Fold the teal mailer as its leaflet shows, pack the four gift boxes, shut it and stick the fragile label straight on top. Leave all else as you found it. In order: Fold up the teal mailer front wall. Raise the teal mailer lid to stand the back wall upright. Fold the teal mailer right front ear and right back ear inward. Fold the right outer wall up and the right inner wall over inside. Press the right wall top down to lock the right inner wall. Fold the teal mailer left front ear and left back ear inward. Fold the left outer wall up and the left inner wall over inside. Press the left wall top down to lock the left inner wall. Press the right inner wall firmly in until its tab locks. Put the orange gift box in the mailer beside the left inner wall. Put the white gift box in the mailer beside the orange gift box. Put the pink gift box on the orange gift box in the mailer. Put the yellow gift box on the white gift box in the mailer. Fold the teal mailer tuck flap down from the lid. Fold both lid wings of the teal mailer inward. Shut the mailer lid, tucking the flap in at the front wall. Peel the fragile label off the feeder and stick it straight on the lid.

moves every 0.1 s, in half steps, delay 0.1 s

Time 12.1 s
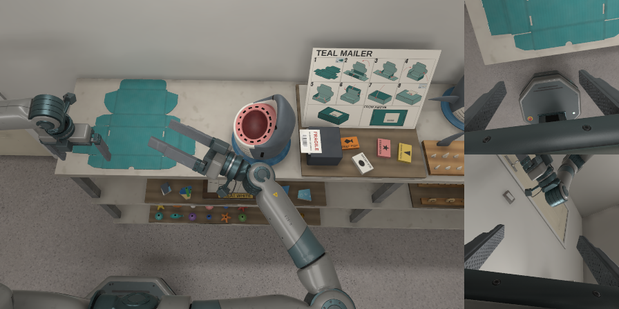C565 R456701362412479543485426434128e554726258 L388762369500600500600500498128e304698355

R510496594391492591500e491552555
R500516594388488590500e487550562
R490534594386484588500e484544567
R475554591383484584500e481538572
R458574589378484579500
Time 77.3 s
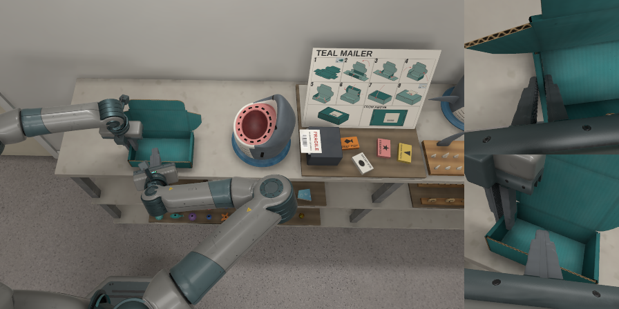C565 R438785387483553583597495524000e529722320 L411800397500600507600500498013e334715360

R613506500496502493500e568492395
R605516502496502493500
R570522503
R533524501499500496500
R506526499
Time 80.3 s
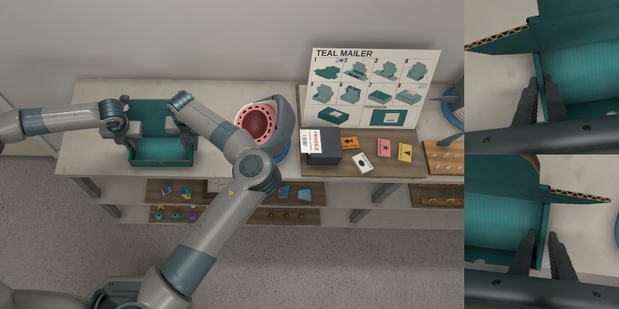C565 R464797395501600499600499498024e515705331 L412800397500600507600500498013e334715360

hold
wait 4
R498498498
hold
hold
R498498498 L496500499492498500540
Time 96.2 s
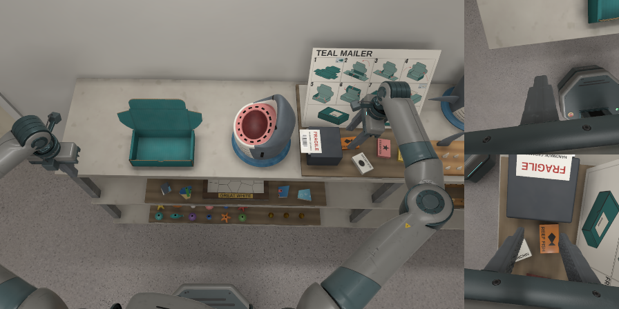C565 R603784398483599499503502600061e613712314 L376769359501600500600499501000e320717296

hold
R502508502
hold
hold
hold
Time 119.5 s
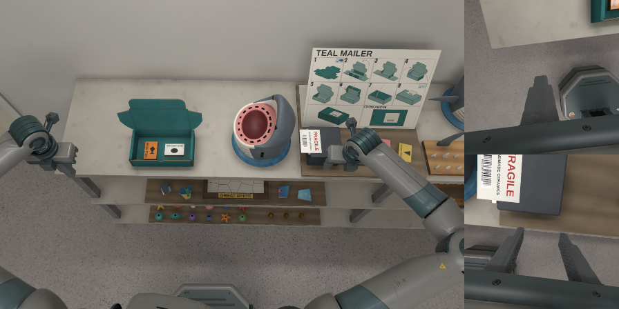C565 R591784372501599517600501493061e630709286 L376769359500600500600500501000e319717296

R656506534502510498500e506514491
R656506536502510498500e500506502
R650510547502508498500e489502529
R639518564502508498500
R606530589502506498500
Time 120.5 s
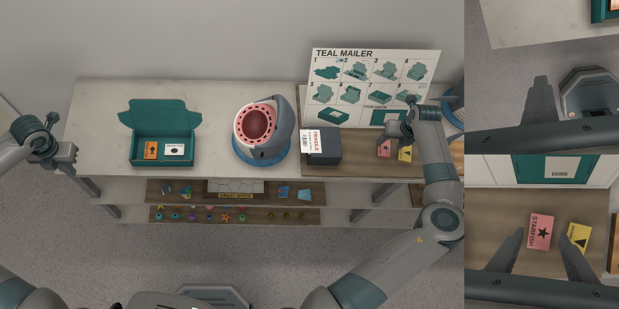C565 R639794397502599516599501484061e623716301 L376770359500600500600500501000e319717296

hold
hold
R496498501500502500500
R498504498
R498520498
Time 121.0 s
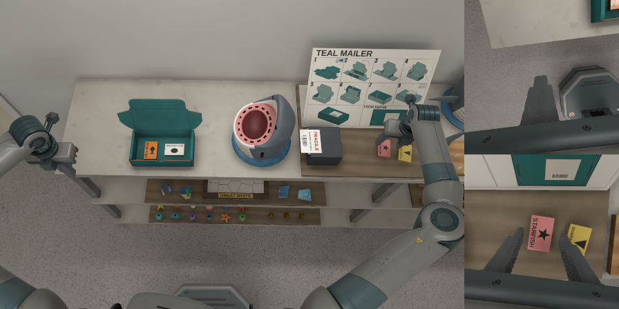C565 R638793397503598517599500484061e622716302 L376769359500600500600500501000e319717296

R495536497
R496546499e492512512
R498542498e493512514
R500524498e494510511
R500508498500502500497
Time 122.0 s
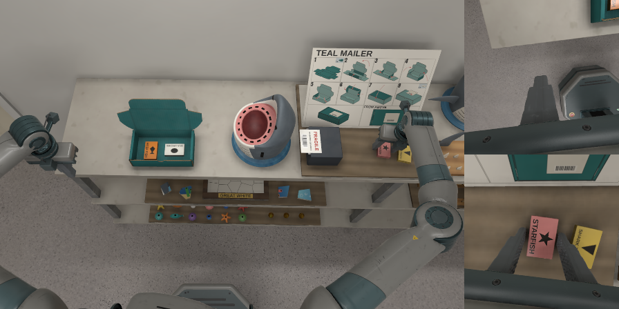C565 R638802397503599517599500483052e622719303 L376769359500600500600500501000e319717296

R499498496502500500497
hold
R500496498500500500497
hold
R498498498500500500497
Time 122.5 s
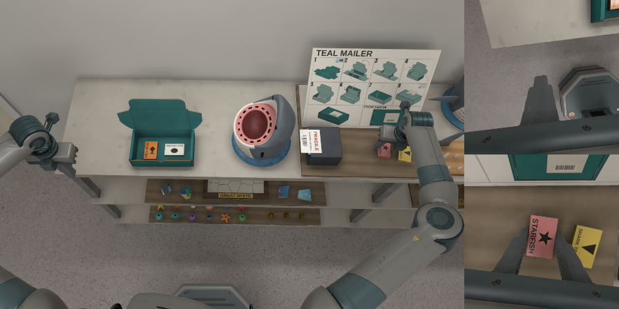C565 R638802397503598517598500483046e622719303 L376769359500600500600500501000e319717296

hold
R499498496500500500497
R500498498
R500488498
R500462498
R495432483
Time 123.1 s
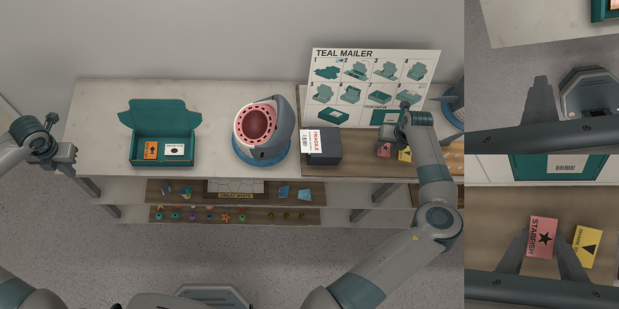C565 R638802397503599517598500483044e622719303 L376769359500600500600500501000e319717296

R487408444
R465404409500498500500
R429418400500496500500e547470399
R391442412500492500500e532480426
R360470434498492500500e515488462
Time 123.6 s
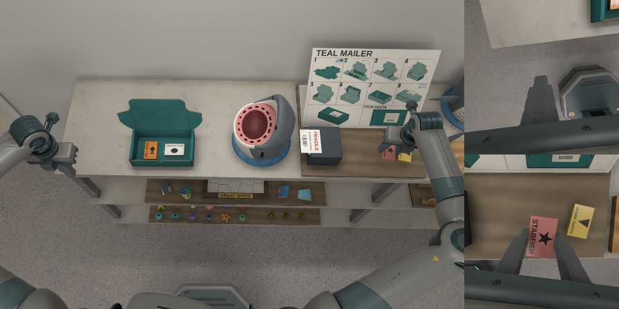C565 R632785385503598518599500483044e630712288 L376769358500600500600500501000e319717296

R344488452498490500500e504490487
R337496459498490500500e493488514
R335498460498490502500e487484525
R335498460498490502500e481484538
R335500460498490502500e475478548
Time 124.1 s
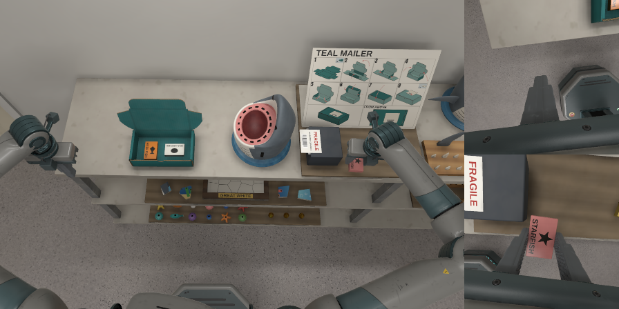C565 R600781374503598518600499490044e631709283 L375769359500600500600500501000e319717296

R335500462498490502500e467474560
R334500464498490502500e457470572
R332500466498490502500e445468584
R333500470e431464595
R333500478498494502500e419466604
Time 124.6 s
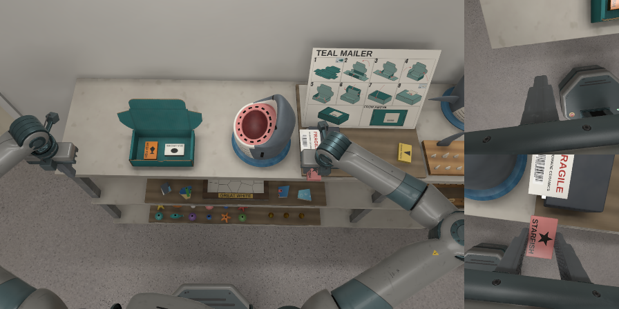C565 R564781366501598518600499497044e624703296 L375769359500600500600500501000e319717296

R332500485e405466609
R333502491e390470612
R332500495e381470607
R334498496e368478604
R335498502e362482595
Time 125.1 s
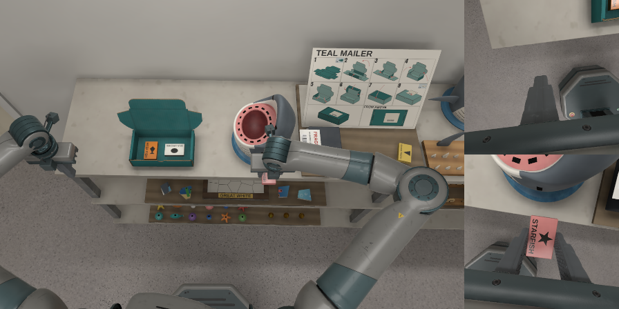C565 R526781364501598517600499500044e602695320 L375769359500600500600500501000e319717296

R337500512e356486586
R340500526
R343500540
R347500551
R351500558e350516546
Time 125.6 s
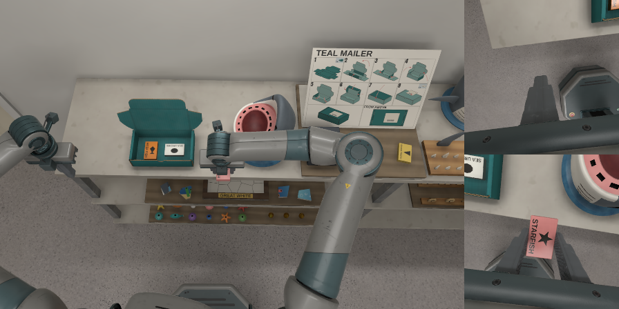C565 R490782368501599517600499500044e569692339 L375769359500600500600500501000e319717296

R352500564e350518536
R353500568
R353500568
R354500568
R356506567e339548500
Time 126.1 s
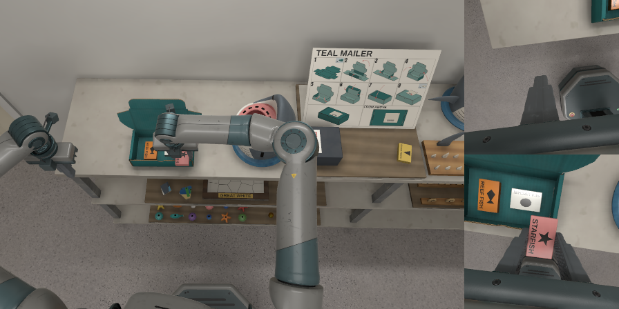C565 R456782382501599516600499500044e535697347 L375769359500600500600500501000e319717296

R362522566e334556488
R385532556
R431524534
hold
R501498506
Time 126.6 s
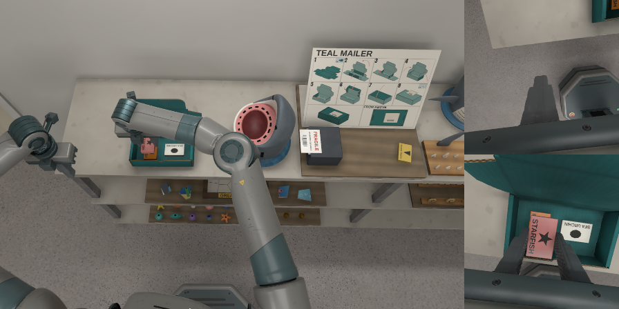C565 R427787395501599516600499500044e503708345 L375770359501600500600499501000e319717296

hold
hold
R502520500
R502542500
R504558497
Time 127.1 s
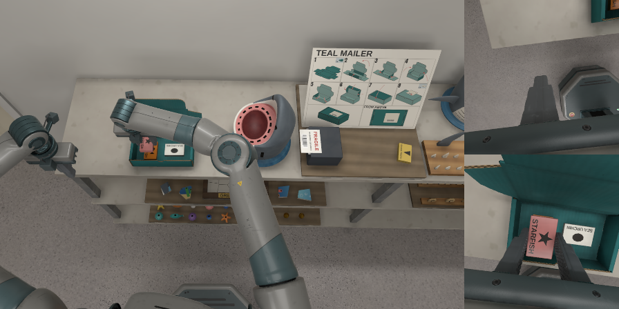C565 R427788396500598517600500500044e502709345 L375769359501600500600499501000e319717296

R504556499
R504548497
R502534498
R502518498
R502506498500500500507
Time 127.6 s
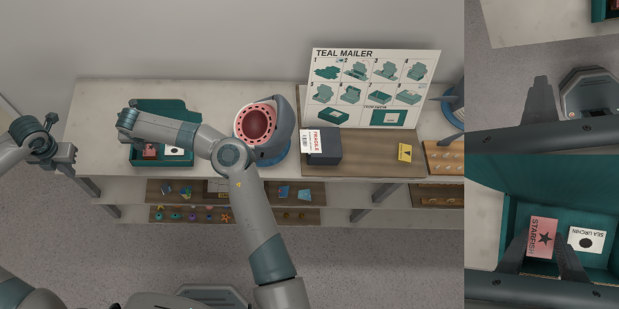C565 R427800396500599517600500500044e502716346 L375769359501600500600499501000e319717296

hold
hold
hold
R502494498
R502484498
R502468498e495484497
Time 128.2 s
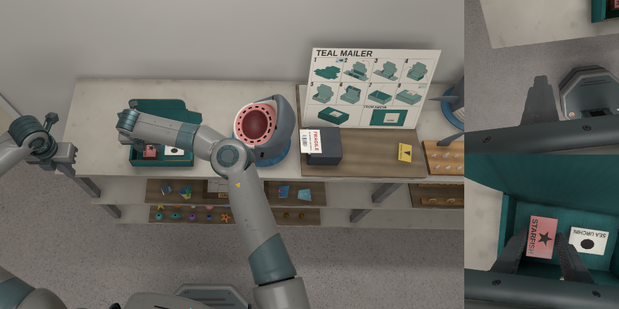C565 R427801396500599517600500500051e502717346 L375769359501600500600499501000e319717296

R502450498e497470495
R509436496
R541428480
R582424461
R622442445e637434513
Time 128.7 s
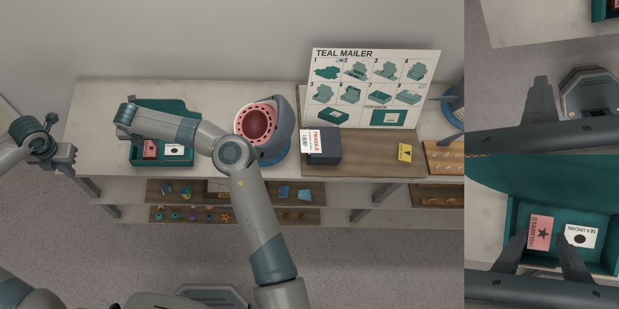C565 R429790395500598517600500500051e505709346 L375770359501600500600499501000e319717296

R642466435e653446508
R651488429e655458500
R653496429e653466490
R653498429
R655498428
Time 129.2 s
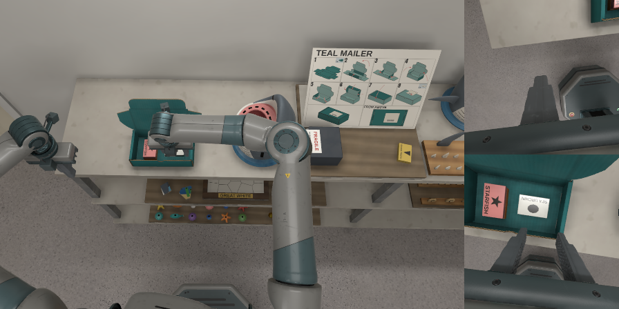C565 R458783382500598518600500500051e538696347 L375769359501600500600499501000e319717296

R655496428
R656498434498500498510e648490454
R658498444e648494444
R662498455e648500434
R665498469e648514425
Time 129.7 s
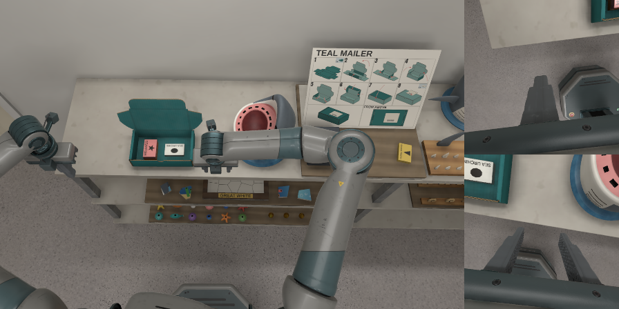C565 R492782368500598518600500500061e572693338 L375769359501600500600499501000e319717296

R667500481e644520416
R667502491e637524407
R668500495e627526399
R667500499500502500500e616532395
R666500502e605536393
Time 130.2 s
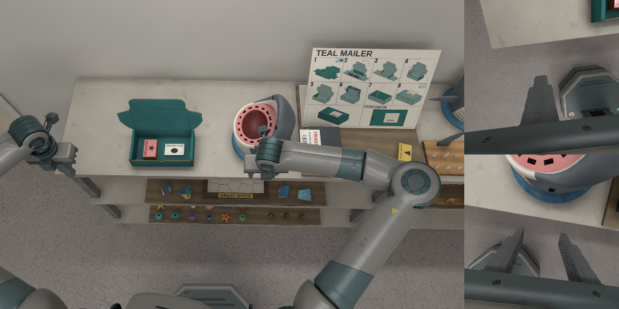C565 R529782364500598517600500500061e604696318 L375769359501600500600499501000e319717296

R666502505500504498500e591536396
R665502510500506498500e575536404
R664504514502510498500e562534410
R663504518502510498500
R665504518502512498500
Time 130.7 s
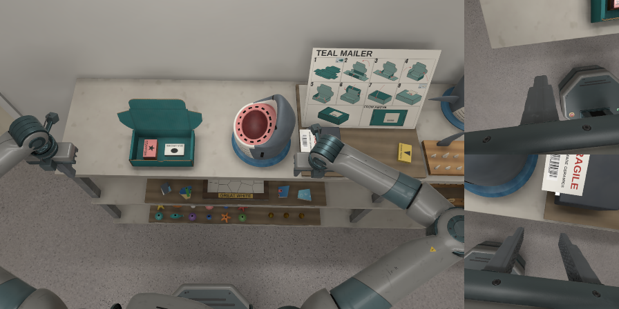C565 R565783366500599517600501497061e625704294 L375769359501600500600499501000e319717296

R663504520500512498500
R663506520500512498500e525524450
R663506520500512498500e517516462
R663506520502512498500
R664504522502512498500
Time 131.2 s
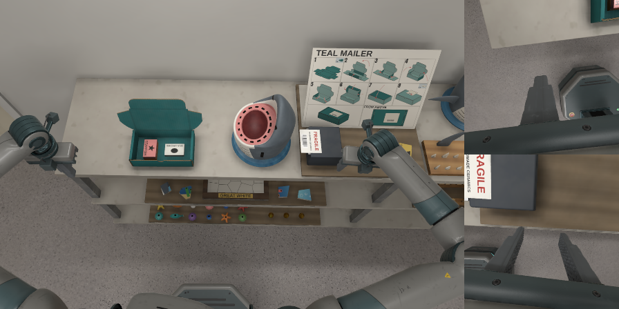C565 R602785370501599517599501489061e633711280 L376769359500600500600500501000e319717296

R664504522502512498500
R662504525502510498500e496506513
R658508534502510498500e487498537
R646514548502510498500e475496566
R610524570501508496500
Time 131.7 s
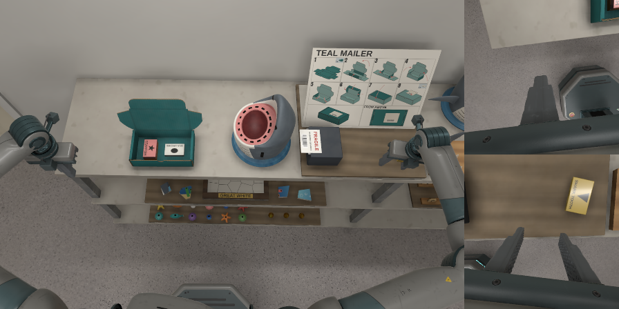C565 R639787375502599517598501481061e634714279 L376769359500600500600500501000e319717296

R572532586501506496500
R540532590501504496500
R519522564
hold
hold
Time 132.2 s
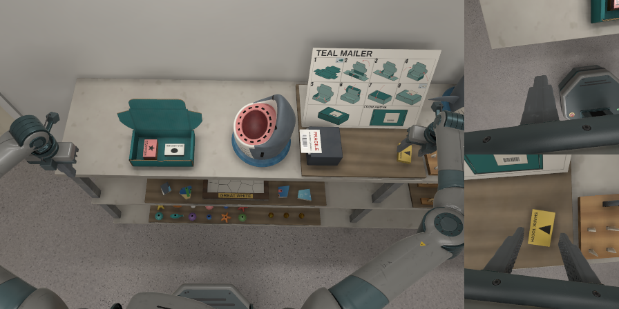C565 R656793391503599516597501476061e623717300 L376769359500600500600500501000e319717296

hold
R498496500
hold
hold
hold
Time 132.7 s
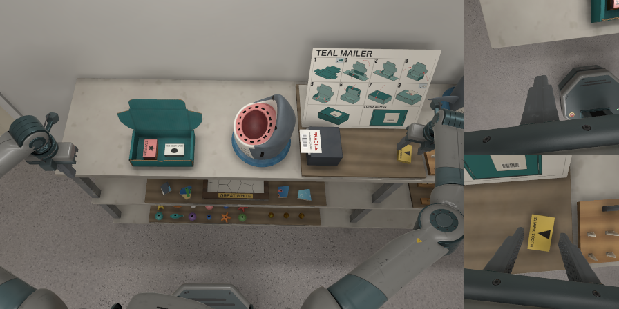C565 R656793392504598517597500476061e623717302 L376769359500600500600500501000e319717296

hold
R495496497
hold
R495496497
hold
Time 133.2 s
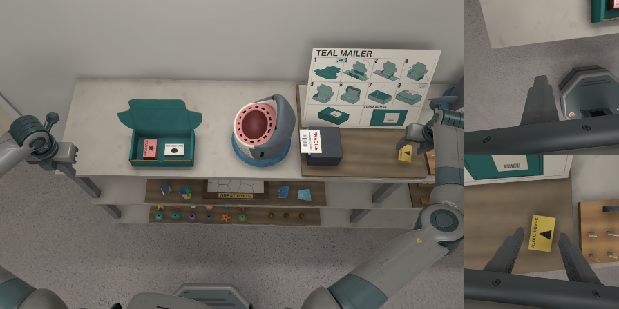C565 R656793392504598517597500476061e623717301 L376769359500600500600500501000e319717296

hold
R498514498
R498532498
R498546498
R497546496
R498530498
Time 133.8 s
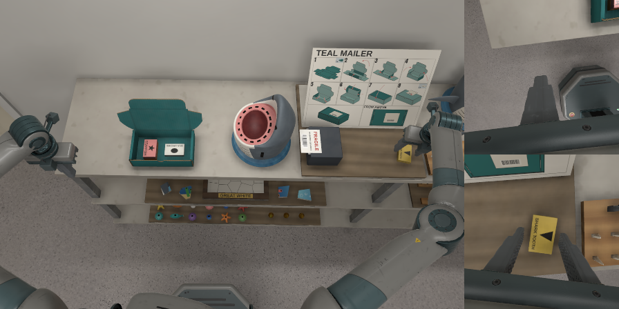C565 R656798392504599517597500476061e623719302 L376769359500600500600500501000e319717296

R497512496500502500497
hold
R500496498500500500497
hold
R500498498500500500497
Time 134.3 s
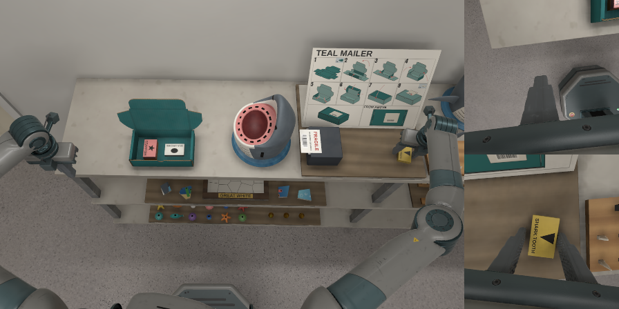C565 R655802392504599517597500475055e623721302 L376769359500600500600500501000e319717296

hold
R497498496500500500497
hold
R498496498502500500497
hold
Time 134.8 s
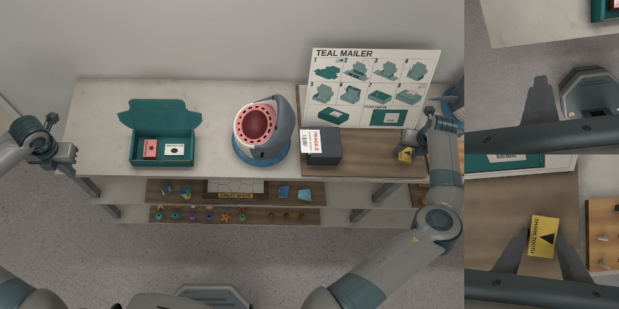C565 R656802392504599516597500476049e623721302 L376769359500600500600500501000e319717296

R500496498500500500497
hold
R498498498500500500497
hold
R498494498
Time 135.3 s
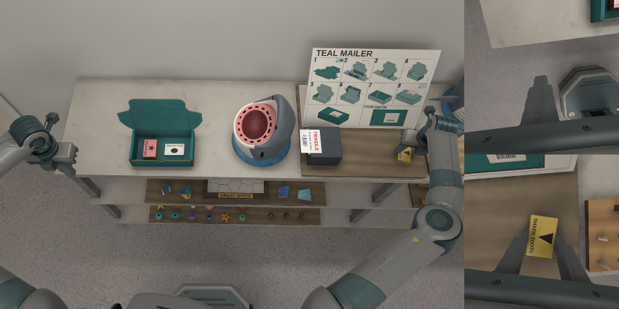C565 R656802392504599517597500476045e623721302 L376769359500600500600500501000e319717296

R500470498e495484505
R496440493e501468494
R480408469500498500500e520450459
R455392446500496500500
R416408435500494500500
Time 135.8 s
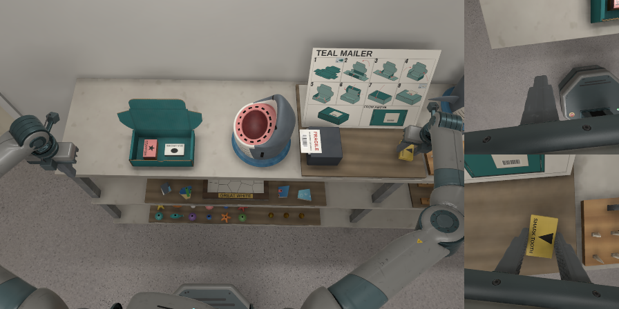C565 R655794391504598517597500476044e624716299 L376769359500600500600500501000e319717296

R382436440500492500500
R356470451498490500500
R345488462498490502500e512492467
R340496465498490502500e504490487
R340498463498488502500e498488500
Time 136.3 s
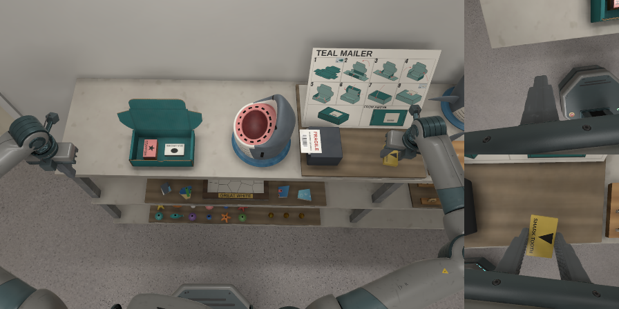C565 R630781380504598518598499482044e632711283 L376769359500600500600500501000e319717296

R338498463498488502500e494490511
R338500463498488502500e490486520
R338500465498488502500e482480534
R338500465498488502500
R338498465498490502500
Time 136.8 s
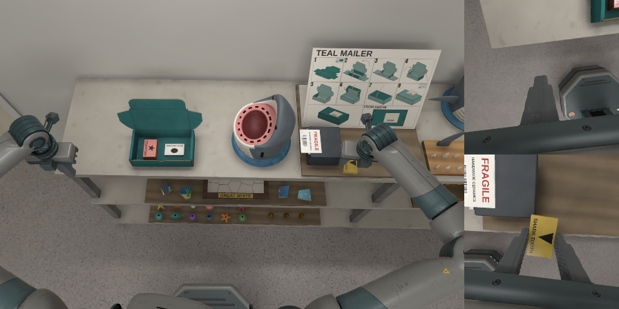C565 R595781372503598518599499490044e631708284 L376769359500600500600500501000e319717296

R338498463498490502500
R338500465498490502500e454468575
R339500471498490502500e438462588
R338502477e424460599
R337502482498494502500e409464606
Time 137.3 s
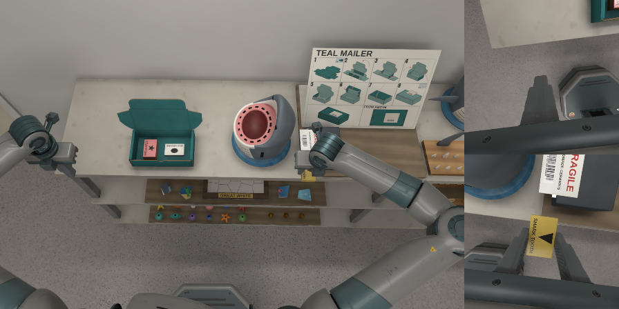C565 R559781365501598518600499497044e622701298 L376769359500600500600500501000e319717296

R336500488e397468608
R338498494500498502500e387470606
R338498496e376472602
R339500500
R341500509
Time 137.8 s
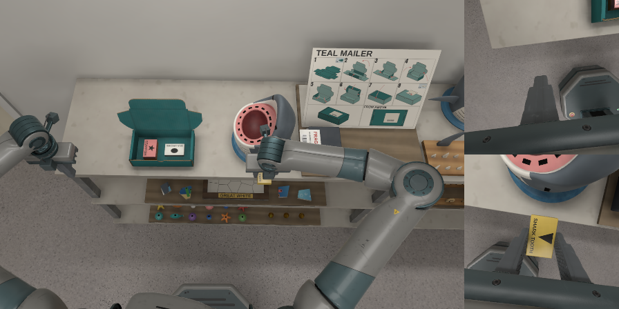C565 R523781364501598517600499500044e599693322 L375769359500600500600500501000e319717296

R344500523
R349500540e355500572
R354500558e355506562
R361500571e359512551
R365502580
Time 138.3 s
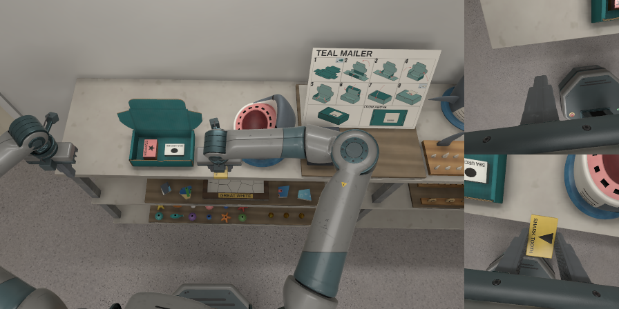C565 R488781370501599517600499500044e567691339 L375769359500600500600500501000e319717296

R368500586
R371504587
R376518586e358548522
R389532577e364554515
R425526552
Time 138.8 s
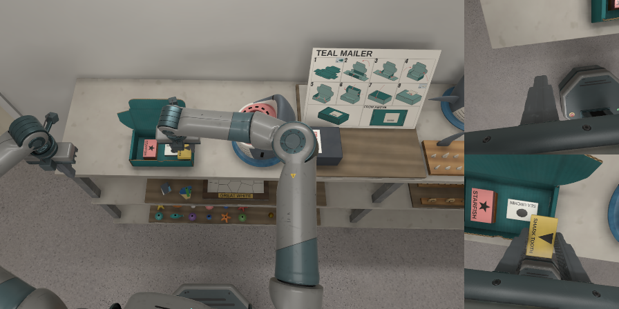C565 R458783389501599516600499500044e535698347 L375769359500600500600500501000e319717296

R466512525
hold
hold
hold
hold
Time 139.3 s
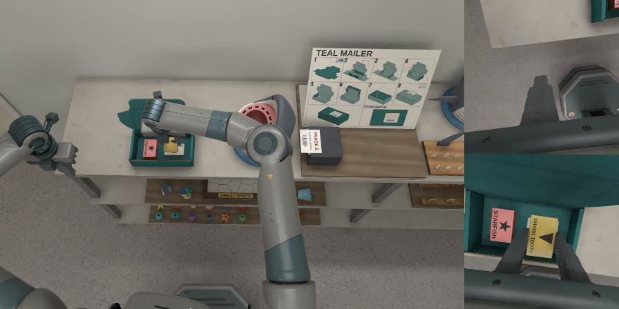C565 R448787396500599517600500500044e524703348 L375769359500600500600500501000e319717296

hold
R504500501
R506500501
hold
hold
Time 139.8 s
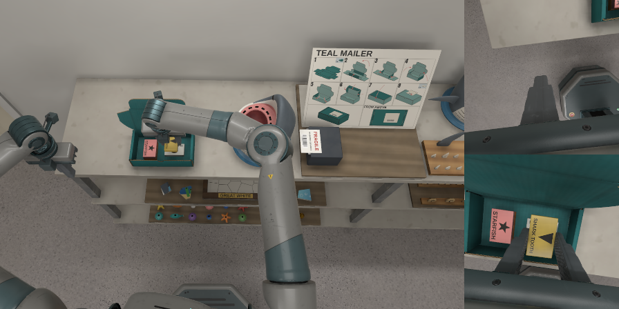C565 R448787396500598518600500500044e524703348 L375769359501600500600499501000e319717296

hold
R502518498500500500490 L505502515
R502540498500500500490 L509506533
R504558497500500500490 L513510546
R504560499 L512510549500502500500
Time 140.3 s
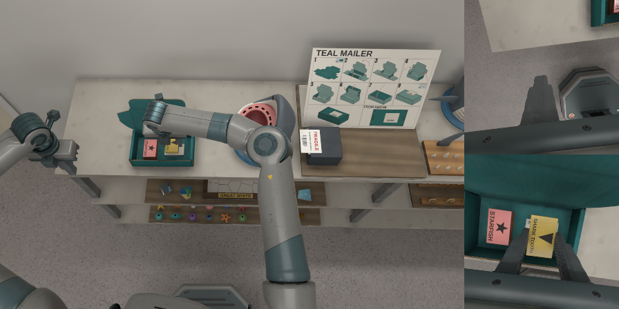C565 R449791396500598517600500500044e524705349 L376770362501600500600499501000e321717298

R502548498 L512510549504514499500
R501534496 L512508549507528496500
R501516496 L514508550511544496500
R502506498500500500510 L514508550515556493540
R502500500500500500507 L516508552517562493540e506508509
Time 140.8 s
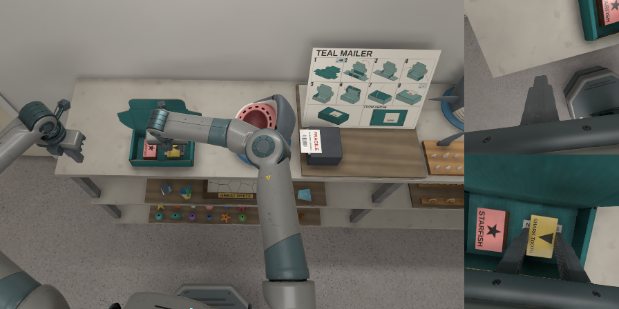C565 R449800396500598518600500500044e524711350 L378773374503600503598497482000e325718305

R502496498e492500500 L516508552517564493529
R502484498e493488497 L516506550517564493500
R502468498 L516508550517566493500
R502452498 L516508548516566491500
R502436498500500500460 L516508548516564491500
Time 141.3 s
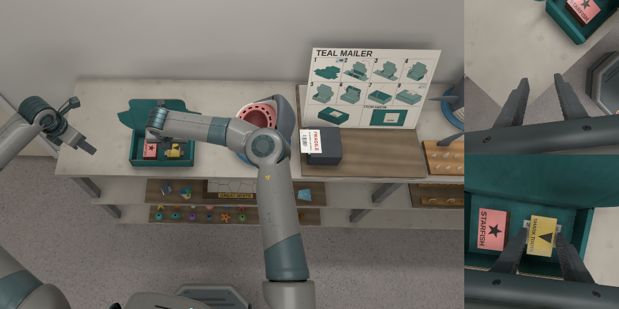C565 R449798396500598517600500500051e523709349 L382775386514598511577497437044e326720307

R495420497504500499460 L518506549518562486500
R488408492506500501479 L522506549516558480500
R479402486508500500500e485440485 L522504549516552468500
R472402483508500500500 L524502546516546458500
R465404480510500500500 L525498546517542452500
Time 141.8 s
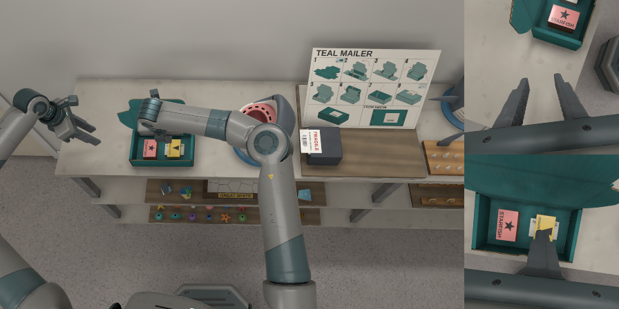C565 R446779395500598521600500500000e523699347 L386777397535593512541496409044e329725311

R465412480508500500500 L527496545516542450500
R479438486 L527492545516542450500
R491468494502500500500 L526490546515542452500
R502492498 L524488546513534461500
L521490543509524472500
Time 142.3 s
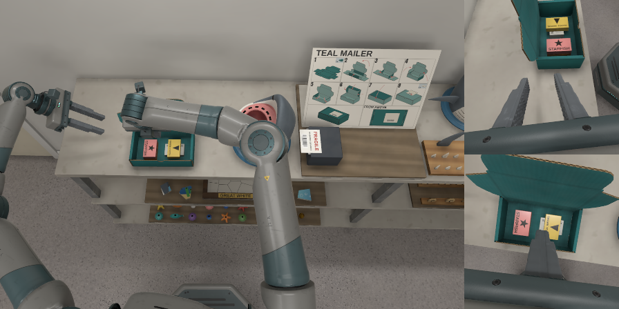C565 R440765392500597526600500500000e519689344 L391776408570571503508497400044e336735319

L513492526505512485500
L508494511
hold
L502496498502500500500
L502498498
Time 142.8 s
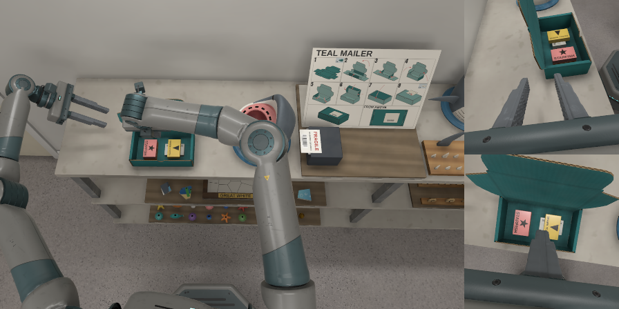C565 R440765392501597526600499500000e519689344 L393775412577564500500500400044e346737327

hold
hold
hold
L503496495
R503496495 L503494493
hold
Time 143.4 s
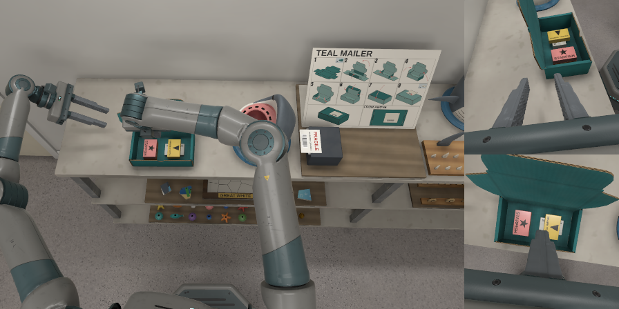C565 R440765392500597526600499500000e519689344 L393775412577564500500500400044e346738327

hold
R502498498
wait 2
R479464516513500502500 L534496497e507498507
R456430535525500501500 L565496499e510498508
R445402554535500501500 L587496497e513502512
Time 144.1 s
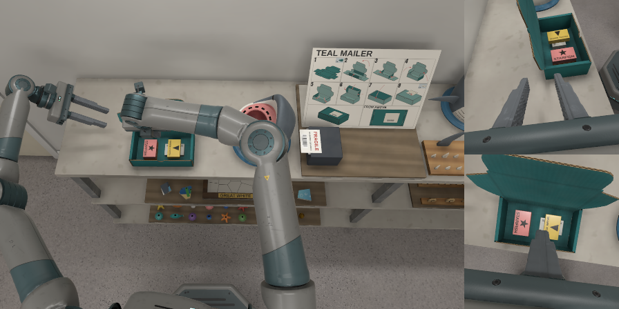C565 R440764393500596527600500500000e519689343 L394775412577564500500500400044e346737327

R454402566535500499500 L591496496e517508513
R475418587529500500500 L591498498
R489444600520500500500 L589498498
R500498594513500502500e460536504 L574498493
R502542571 L555496487
